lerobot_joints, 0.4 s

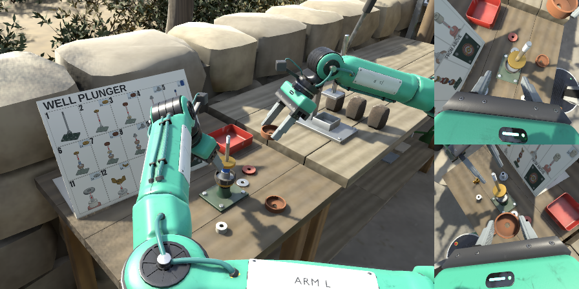R joints 85 14 -72 80 -93 71 -10, 675 94 194, 16 54 -83, 96 -28 0, 55. L joints 84 53 -79 84 109 -69 137, 697 277 142, 19 -54 -82, -94 -34 0, 68. Torso joints 584. Camera 87 671 654, 69 -48 -54, -54 -84 5
{"right_j1.pos": 84.7, "right_j2.pos": 14.5, "right_j3.pos": -72.1, "right_j4.pos": 80.1, "right_j5.pos": -92.6, "right_j6.pos": 71.5, "right_j7.pos": -10.0, "right_grip.pos": 50, "left_j1.pos": 84.3, "left_j2.pos": 53.1, "left_j3.pos": -79.5, "left_j4.pos": 84.2, "left_j5.pos": 108.6, "left_j6.pos": -68.9, "left_j7.pos": 137.2, "left_grip.pos": 62, "t1.pos": 583.5}

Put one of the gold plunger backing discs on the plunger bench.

{"right_j1.pos": 76.9, "right_j2.pos": 20.6, "right_j3.pos": -74.8, "right_j4.pos": 85.3, "right_j5.pos": -96.3, "right_j6.pos": 65.7, "right_j7.pos": -12.5, "right_grip.pos": 38, "left_j1.pos": 84.2, "left_j2.pos": 50.2, "left_j3.pos": -79.6, "left_j4.pos": 87.4, "left_j5.pos": 106.1, "left_j6.pos": -66.9, "left_j7.pos": 143.1, "left_grip.pos": 62, "t1.pos": 583.5}
